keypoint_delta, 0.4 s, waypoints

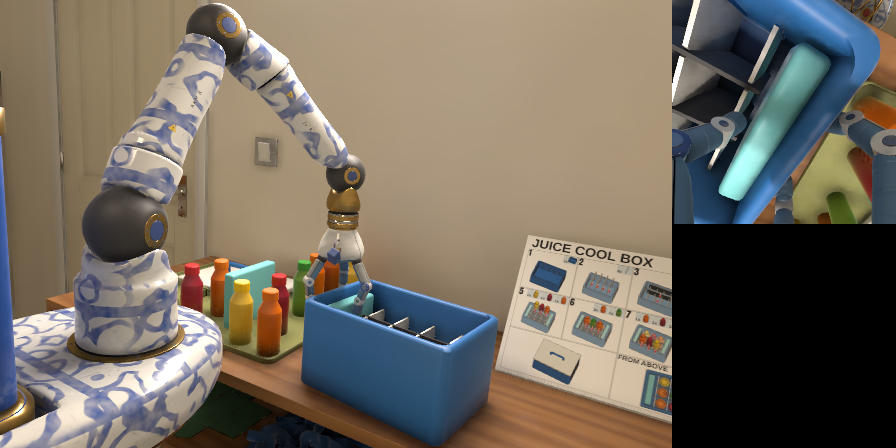R 27 354 973, 1 100 0, -77 1 63, 75, tips 0 -46 146, 39 23 146, -39 23 147. Base. Camera 493, 1 20 98, 100 -6 0

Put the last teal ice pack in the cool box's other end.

R501492499502502500494500504t500499500i501500500m499500500 B500500500
